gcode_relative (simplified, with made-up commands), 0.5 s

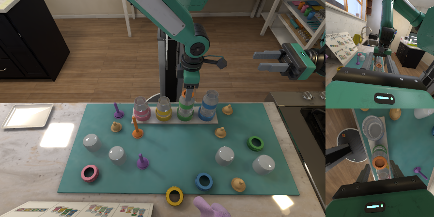R 451 46 168, 0 -1 -100, 100 0 0, 60. L 479 241 327, 0 -100 1, -100 0 0, 40. Base. Camera 905 -28 668, -60 -3 -80, -2 100 -2

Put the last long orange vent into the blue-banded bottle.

T1 G91 G1 X30.1 Y-68.7 Z7.2 A0.0 B0.0 C0.0 S40.0
T2 G91 G1 X0.2 Y-0.4 Z0.0
